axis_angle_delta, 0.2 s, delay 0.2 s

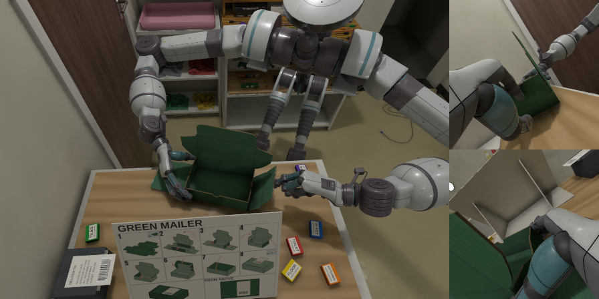R 702 -201 52, -14 93 -34, 99 14 -1, 119, tips 21 -18 148, 30 139 148, 6 136 151. L 648 98 84, 10 -61 -79, -16 77 -62, 15, tips 22 -42 151, 22 -100 155, 9 -54 90. Base. Camera 1091 73 818, -56 -24 -79, -40 91 1

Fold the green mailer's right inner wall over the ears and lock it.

right position: 0.0 0.0 0.0; rotation: -0.49 0.35 -0.80 0.1; thumb: 0.1 0.1 0.0; index: 0.0 -0.2 0.1; middle: 0.0 -0.1 0.0
left position: 0.6 -2.7 -0.1; rotation: -0.48 -0.88 0.01 0.4; gripper: 1.8; thumb: -0.1 1.3 0.2; index: 0.1 1.3 -0.1; middle: 0.0 -0.1 0.3
base: 0.0 0.0 0.0
